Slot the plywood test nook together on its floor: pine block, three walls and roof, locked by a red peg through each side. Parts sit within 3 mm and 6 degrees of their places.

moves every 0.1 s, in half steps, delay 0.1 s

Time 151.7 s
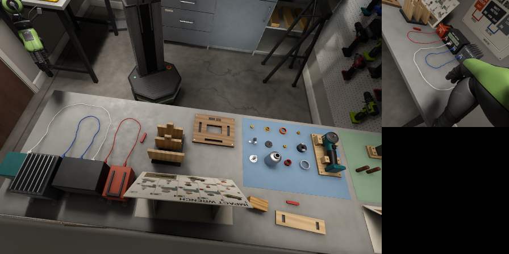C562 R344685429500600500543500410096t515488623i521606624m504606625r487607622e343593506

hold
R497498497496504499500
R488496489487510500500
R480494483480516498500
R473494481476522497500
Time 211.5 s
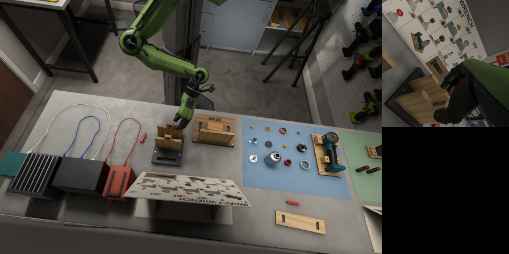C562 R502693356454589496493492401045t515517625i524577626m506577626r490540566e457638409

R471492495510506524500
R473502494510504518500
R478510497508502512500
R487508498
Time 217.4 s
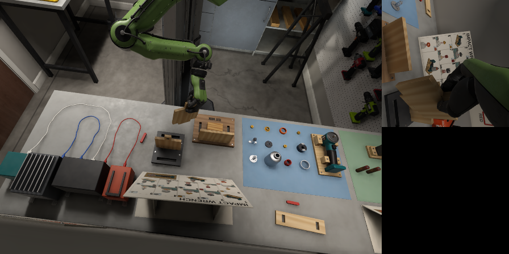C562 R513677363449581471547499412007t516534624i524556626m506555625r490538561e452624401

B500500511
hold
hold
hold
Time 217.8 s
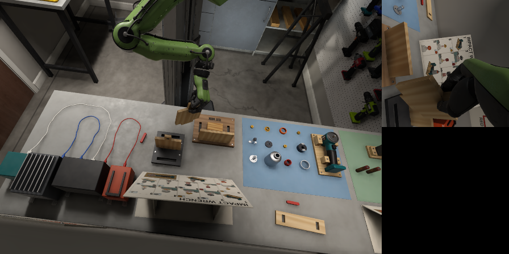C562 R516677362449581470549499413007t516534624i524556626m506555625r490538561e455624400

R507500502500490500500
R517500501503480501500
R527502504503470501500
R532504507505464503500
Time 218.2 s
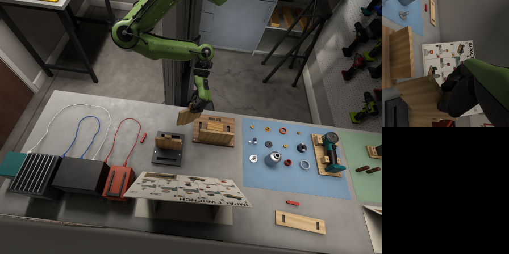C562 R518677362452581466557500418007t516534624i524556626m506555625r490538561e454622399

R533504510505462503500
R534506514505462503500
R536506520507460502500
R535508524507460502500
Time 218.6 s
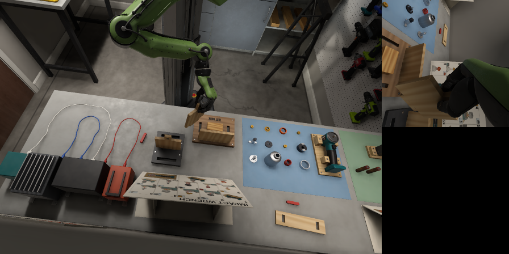C562 R525678364461581457577503437007t516534624i524556626m506555625r490538561e454616396

R534512527507462502500
R529516526509462501500
R517528522511464501500
R509540514511468501500
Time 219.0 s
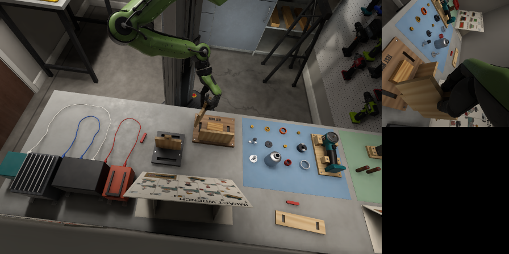C562 R532681369473583451592507462007t516534624i524556626m506555625r490538561e454611393

R504544507510474499500
R499542504508478498500
R499540503505480496500
R496540501505482496500
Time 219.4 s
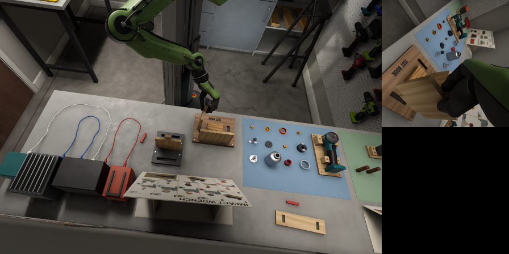C562 R533690371483586453598509480007t516534624i524556626m506555625r490538561e453609394

R496538501504482494500
R498538501502484493500
R498532501499488492500
R498522501500492494500
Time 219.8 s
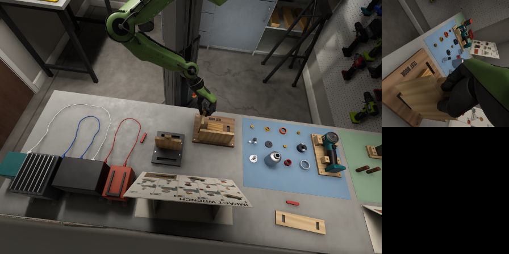C562 R533699371492588453600504492007t516534624i524556626m506555625r490538561e450615399

R501512502499496496500
R501508502499498498500
hold
hold
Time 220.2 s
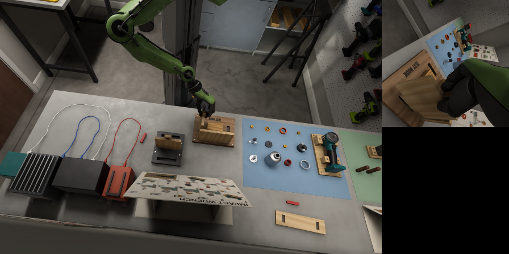C562 R533701371496588452600502495007t516534624i524556626m506555625r490538561e449619404

hold
R502500499
R501500497499498498500
R501500496
R500500494
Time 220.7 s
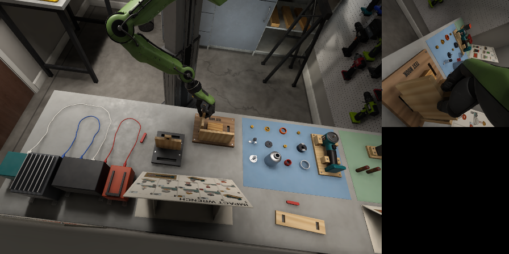C562 R533702370497588452600501496007t516534624i524556626m506555625r490538561e449619404

R499502496502500499500
R500504500501500497500
R499506503
R498508501499500498500
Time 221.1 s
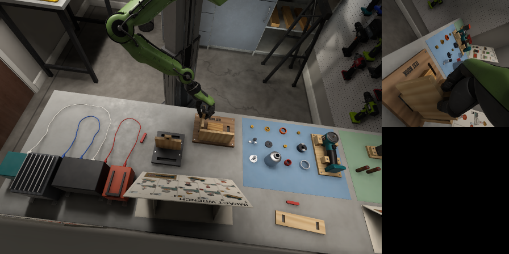C562 R533702370498588453600500496007t516534624i524556626m506555625r490538561e449619403

R498508501499500498500
R498510501499500498500
R498512501499500496500
R498512501
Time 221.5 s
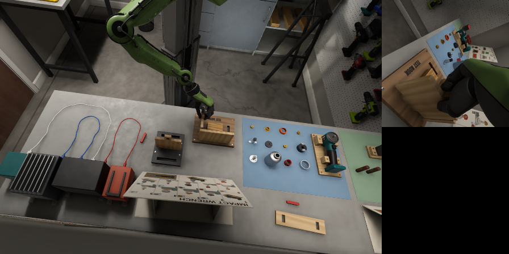C562 R532704370500588452600498496007t516534624i524556626m506555625r490538561e448621406

R499512503499500496500
R497512503
hold
hold
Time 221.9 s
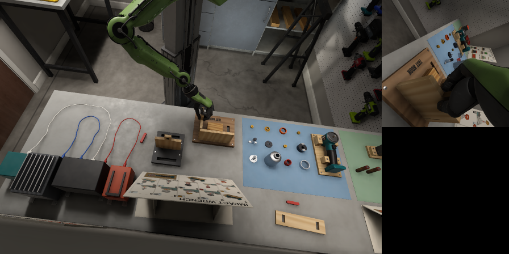C562 R531707370502588452600496496007t516534624i524556626m506555625r490538561e448625410

hold
R500502500t501508497i499496498m500496498r500499501
Rt499500500i500499500m500499500r500500501
Rt500499500i500502500m500501500r500501500
Rt500498500i500503500m500503500r500501500
Rt500497500i500504500m500504500
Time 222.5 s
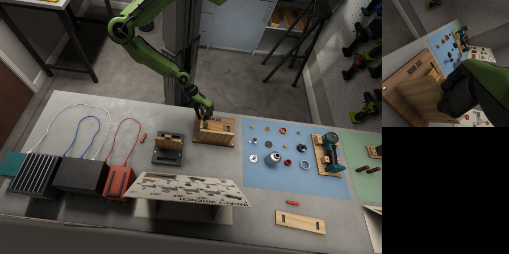C562 R532707370502588452600496496010t515532624i524557627m506556626r490538561e448625410

R500496500501500502500t500492500i500511500m500510500r500500501
R500482500504500505500t500485500i500517499m500517500r500501504
R502466499506500511500i500515499m500516500r500501504
R504458499502504514500t500493500r500501503
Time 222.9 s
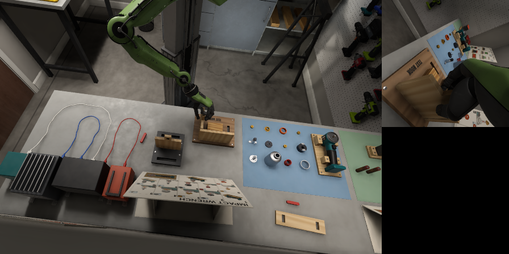C562 R531706370500588453600498496029t515524624i524568626m506567626r490539562e448623408

R504458499499508515500
R503464501500508513500r500501501
R501468502499510509500
R498468501496518508500
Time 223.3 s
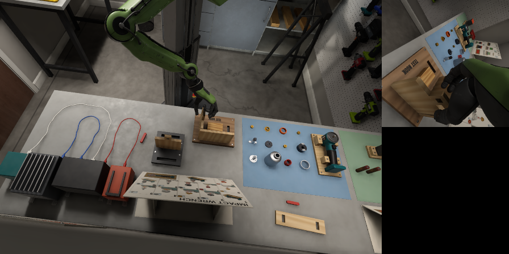C562 R532697370490588454599508492045t515517624i524577625m506577626r490540565e452611396

R494464500494528506500
R486462502492534507500
R476466504492538507500
R465476503494538508500
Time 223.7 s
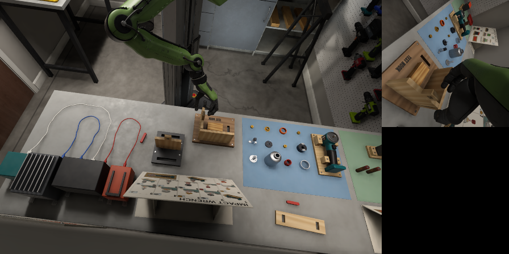C562 R530690370477585454596512474045t515517624i524577625m506577626r490540566e454608393

R456486501496538506500
R452494494497538505500
R451498486495540504500
R453498477492538502500
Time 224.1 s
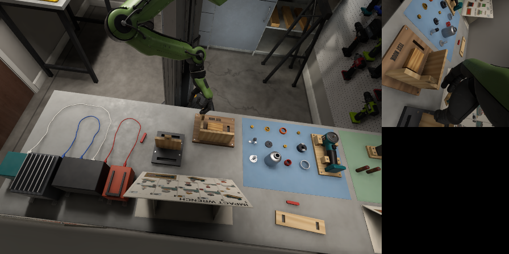C562 R521686370461583460584514448045t515517624i524577625m506577626r490540566e454607392

R455500470490538501500
R459500463487538500500
R462500460485538500500
R467498456486536502500
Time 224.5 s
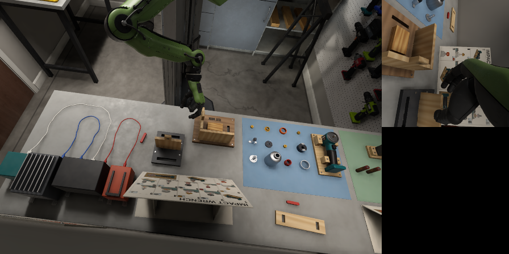C562 R511686365450580467566510426045t515517624i524577625m506577626r490540566e453608393

R472498459488536502500
R476500459490538503500
R479498461490538503500
R479498461492538502500
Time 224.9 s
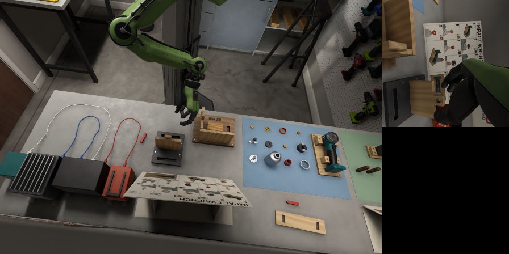C562 R504687356441577475543504410045t515517624i524577625m506577626r490540566e453622400

R478500459493538504500
R475504455495538504500
R475504454494538502500
R473510454496536501500
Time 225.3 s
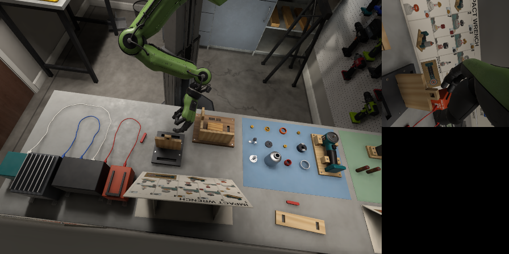C562 R499687348434575490516501401045t515517624i524577625m506577626r490540566e459633402

R474516458498530501500
R479524467499522498500
R484528478499514496500
R490520489499508496500
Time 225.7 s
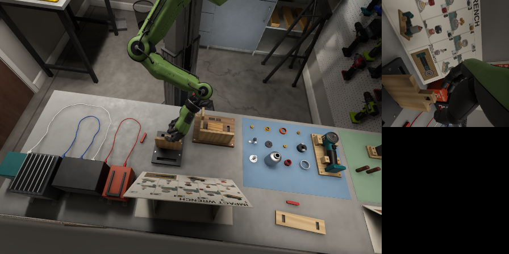C562 R494691340433575504493499400045t515517624i524577625m506577626r490540566e466639401

hold
hold
hold
hold
